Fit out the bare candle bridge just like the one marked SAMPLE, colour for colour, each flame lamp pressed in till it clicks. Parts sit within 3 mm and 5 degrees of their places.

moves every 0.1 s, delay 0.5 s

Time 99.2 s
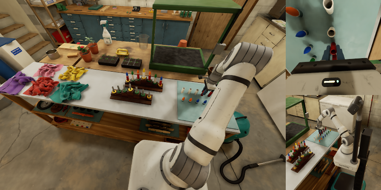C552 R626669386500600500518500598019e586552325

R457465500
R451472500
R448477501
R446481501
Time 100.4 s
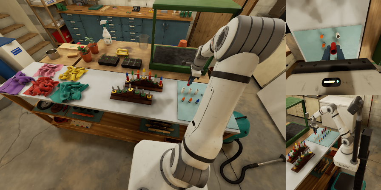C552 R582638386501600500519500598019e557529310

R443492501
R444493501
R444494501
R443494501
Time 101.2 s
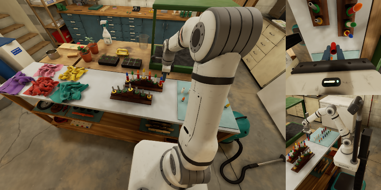C552 R533630387501600500519500598019e538526306

R444497501
R444498501
R443499501
R443500501
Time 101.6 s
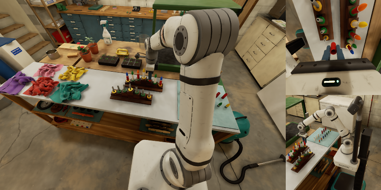C552 R509628387501600500519499598019e529528307

R443501501
R443503500
R444507500
R448512501
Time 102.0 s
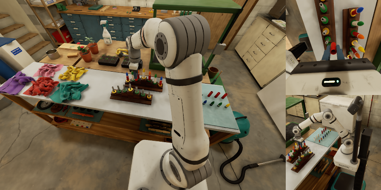C552 R484627388501600500519499598019e518532310

R455516501
R471517500
R487516500500500501500
R497509501
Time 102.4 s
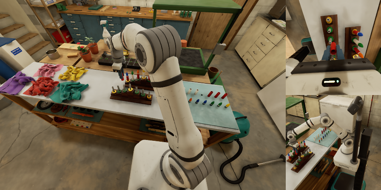C552 R460628388501600500519500598019e506540314

hold
hold
hold
hold
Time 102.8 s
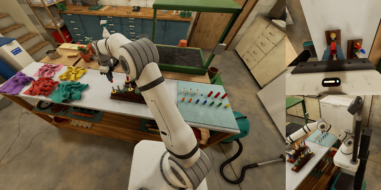C552 R444634388501600500519500598019e498548318

hold
hold
R501510499
R501521499
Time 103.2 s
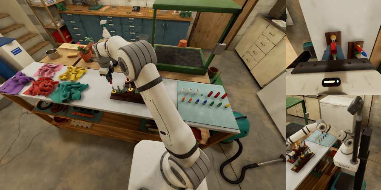C552 R443636388500600500519500598019e497548318

R501524499
R500521500
R500519500
R500519500
R501525499
